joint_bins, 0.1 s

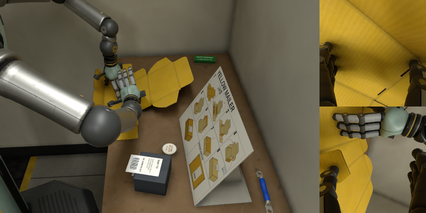R joints 64 47 -113 99 16 14 43, 532 -15 130, 33 90 -28, -19 36 91, 126, tips 0 -72 146, 23 74 146, 0 74 147, -23 74 147. L joints 73 29 -102 89 -69 -14 73, 497 141 17, 0 -1 -100, -24 97 -1, 126, tips 0 76 145, 23 -75 146, 0 -74 147, -23 -74 147. Torso joints 813. Base. Camera 209 -1027 942, 31 69 -66, 91 -42 -2

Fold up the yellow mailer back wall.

131 137 123 130 131 136 139 254 128 128 128 128 128 128 128 128 128 128 128 128 128 128 128 128 128 128 128 237 128 128 128 128 128 128 128 128 128 128 128 128 127 128 128 128
